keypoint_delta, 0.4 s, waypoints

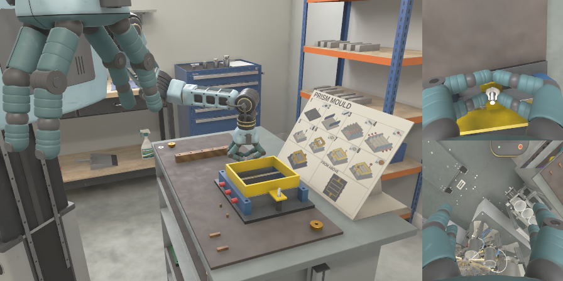R -111 84 288, 0 100 0, 46 0 89, 112, tips 19 -66 131, 19 66 131, -19 66 131, -19 -66 131. L 100 474 995, -1 99 11, 99 0 11, 0, tips 18 7 108, 19 -7 108, -19 -14 110, -19 14 110. Base. Camera 539, -1 37 93, 100 3 0

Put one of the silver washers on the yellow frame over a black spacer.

R500500500501499500501499500 L500502501500499498500499498t500500499i500501499m500503498r500496497 B500500500
